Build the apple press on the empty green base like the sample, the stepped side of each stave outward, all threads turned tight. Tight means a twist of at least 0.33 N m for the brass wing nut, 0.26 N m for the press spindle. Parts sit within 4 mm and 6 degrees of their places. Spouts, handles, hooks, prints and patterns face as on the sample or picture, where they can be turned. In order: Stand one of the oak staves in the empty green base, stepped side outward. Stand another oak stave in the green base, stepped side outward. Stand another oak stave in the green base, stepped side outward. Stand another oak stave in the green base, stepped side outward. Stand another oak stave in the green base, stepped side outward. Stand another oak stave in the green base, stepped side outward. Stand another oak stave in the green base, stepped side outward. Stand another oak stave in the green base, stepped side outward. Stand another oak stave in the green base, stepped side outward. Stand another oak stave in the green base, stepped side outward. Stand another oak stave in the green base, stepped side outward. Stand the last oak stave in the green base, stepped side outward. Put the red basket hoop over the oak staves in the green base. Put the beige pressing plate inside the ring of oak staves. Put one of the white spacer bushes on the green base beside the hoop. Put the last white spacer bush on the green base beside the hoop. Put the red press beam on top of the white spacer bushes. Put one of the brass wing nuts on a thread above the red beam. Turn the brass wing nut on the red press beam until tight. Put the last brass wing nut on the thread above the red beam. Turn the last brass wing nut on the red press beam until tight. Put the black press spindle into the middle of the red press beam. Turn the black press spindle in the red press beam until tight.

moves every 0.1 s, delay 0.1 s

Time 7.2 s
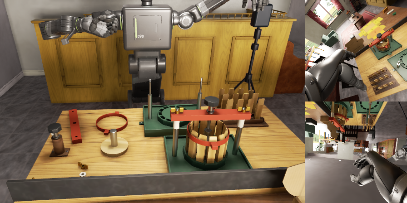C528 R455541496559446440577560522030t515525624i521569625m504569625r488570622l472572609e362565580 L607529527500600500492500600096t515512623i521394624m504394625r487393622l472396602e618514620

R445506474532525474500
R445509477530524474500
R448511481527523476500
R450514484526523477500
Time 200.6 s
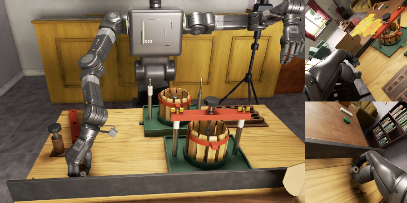C528 R439661411500600500444500417015t515532624i524561625m506562625r490540563l479539557e433590506 L638577490500600500519500598019t515471625i524436626m507436626r490460566l479461560e642554587

R506480507500498500500r500500497l500500498e480493502
R515478514500495500500r500500497l500500498e474493504
R526477524500492500500
R536478532501489500500r500501497l500501498
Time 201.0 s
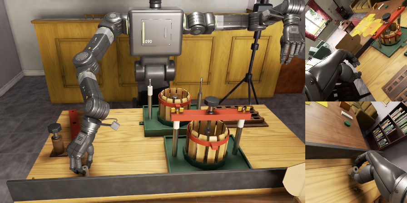C528 R441654413500600500447500415015t515532624i524561625m506562625r490540560l479540554e425588507 L638577490500600500519500598019t515471625i524436626m507436626r490460566l479461560e642554587

R542478538501487500500
R545477540501486499500
R546476541500486499500r500501499l500501498e487495504
R545476540500486500500
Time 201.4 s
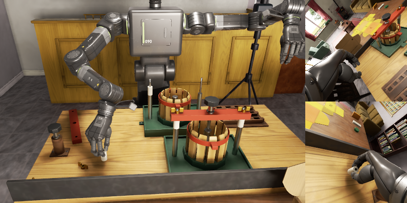C528 R458645428500600500463500407015t515532624i524561625m506562625r490541557l478541552e415588511 L638577490500600500519500598019t515471625i524436626m507436626r490460566l479461560e642554587

R546476540501486500500
R546476540501486500500r499502499
R546476540501486499500
R545476540501486499500e511495492
